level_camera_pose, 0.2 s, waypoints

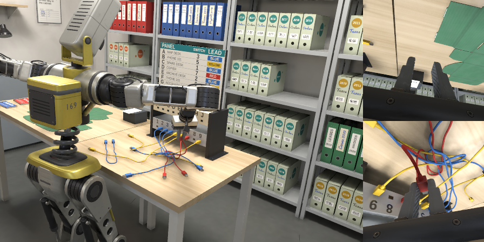R 31 518 1406, -12 90 42, -96 0 -29, 15. L -545 462 1687, 32 87 38, -76 0 65, 29. Base. Camera 647, 2 30 95, 100 -7 0
R508630601488590542404500471015 L364615672532587538424500565029 B500500500

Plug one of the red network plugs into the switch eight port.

R509631605502590544400499506000 L364616672
